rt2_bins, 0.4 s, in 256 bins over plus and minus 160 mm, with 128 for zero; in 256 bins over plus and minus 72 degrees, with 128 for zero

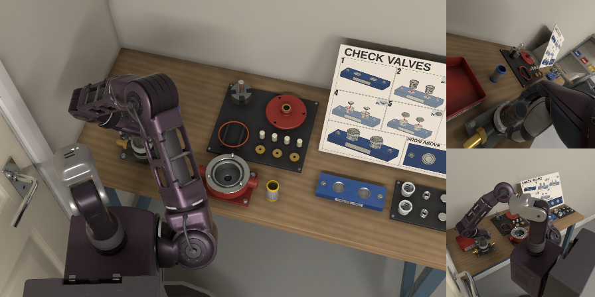R 424 -1 95, 0 0 -100, 12 -99 0, 53, tips 12 6 104, 18 72 106, 3 72 106, -11 72 102, -23 74 92. Base. Camera -413 -265 1425, 51 3 -86, -2 -100 -4

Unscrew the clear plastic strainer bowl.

0 128 128 128 128 128 128 137 128 138 128 128 119 127 128 119 127 128 119 128 128 119 128 128 128 128
